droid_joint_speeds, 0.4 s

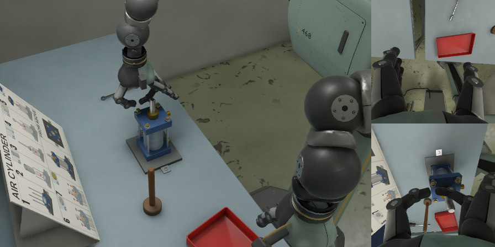R joints 114 33 -118 99 -72 17 -24, 549 -195 179, 0 1 -100, -100 4 0, 7, tips 0 -13 129, 23 101 131, 0 11 130, -23 102 129. L joints -33 139 32 91 -77 39 -147, 536 401 340, 0 0 -100, 0 -100 0, 126, tips 0 76 145, 23 -74 147, 0 -74 147, -23 -74 147. Torso joints 817. Base. Camera 866 606 996, -35 -60 -72, -88 47 4

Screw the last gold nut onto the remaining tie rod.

[0.02, -0.03, -0.07, 0.00, 0.05, 0.02, -0.67, 0.94, 0.000, 0.000, 0.000, 0.000, 0.000, 0.000, 0.000, 0.000, 0.000, 0.000, 0.000, 0.000, 0.00, 0.00, 0.00, 0.00, 0.00, 0.00, 0.00, 0.00, 0.000, 0.000, 0.000, 0.000, 0.000, 0.000, 0.000, 0.000, 0.000, 0.000, 0.000, 0.000, 0.000, 0.000, 0.000, 0.000]
